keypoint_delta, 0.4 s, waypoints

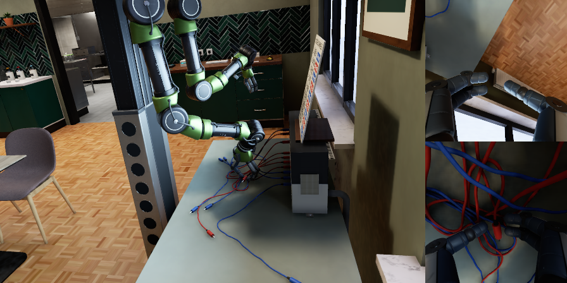R 72 664 1215, 5 100 -5, 78 -7 -62, 25, tips 0 -22 130, 12 20 131, -12 20 131. L 177 407 1756, 15 99 2, -27 2 96, 24, tips 0 21 130, 12 -20 130, -12 -20 130. Base. Camera 679, -4 36 93, 99 11 0

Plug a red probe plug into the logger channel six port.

R500500500504500496497501502t500503499i500497500m500497500 L500500500500500505501500496t500500500i500501500m500500500 B500500500
